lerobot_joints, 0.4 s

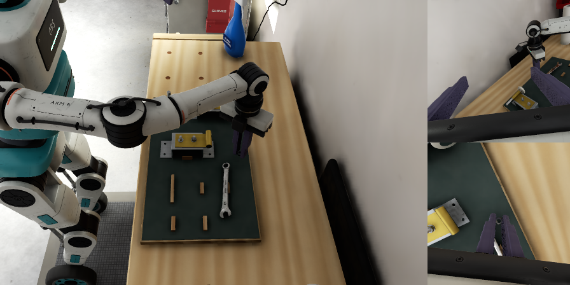R joints 90 16 -89 45 -91 90 -25, 626 -179 948, 0 0 -100, 81 -59 0, 12. L joints 56 48 -10 134 -110 82 17, 476 154 1256, 76 -55 -34, -62 -77 -15, 128. Torso joints 381. Base. Camera 466 -831 1747, 8 65 -76, 100 -6 5
{"right_j1.pos": 89.7, "right_j2.pos": 16.1, "right_j3.pos": -88.9, "right_j4.pos": 45.3, "right_j5.pos": -91.0, "right_j6.pos": 90.3, "right_j7.pos": -24.9, "right_grip.pos": 10, "left_j1.pos": 55.5, "left_j2.pos": 47.7, "left_j3.pos": -10.4, "left_j4.pos": 134.3, "left_j5.pos": -109.6, "left_j6.pos": 82.4, "left_j7.pos": 17.1, "left_grip.pos": 100, "t1.pos": 380.6, "forward.pos": 0.0, "left.pos": 0.0, "turn_left.pos": 0.0}

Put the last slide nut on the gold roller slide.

{"right_j1.pos": 92.1, "right_j2.pos": 21.7, "right_j3.pos": -88.1, "right_j4.pos": 59.7, "right_j5.pos": -90.0, "right_j6.pos": 93.4, "right_j7.pos": -59.6, "right_grip.pos": 7, "left_j1.pos": 55.6, "left_j2.pos": 47.7, "left_j3.pos": -10.4, "left_j4.pos": 134.3, "left_j5.pos": -109.6, "left_j6.pos": 82.4, "left_j7.pos": 17.1, "left_grip.pos": 100, "t1.pos": 380.5, "forward.pos": 0.1, "left.pos": 0.0, "turn_left.pos": 0.0}
